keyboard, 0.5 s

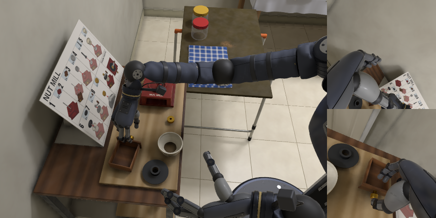R -117 808 513, 5 100 -2, -42 0 -91, 46, tips 15 16 124, 24 77 126, 6 77 125, -10 41 66, -22 39 60. L 47 538 233, -60 9 80, 75 -29 59, 96, tips 15 12 123, 21 -106 124, 4 -106 125, -13 -107 122, -28 -104 102. Base. Camera 900, -1 80 61, 100 1 0

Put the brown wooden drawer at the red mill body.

R> a11 f15 i1 q9 j2
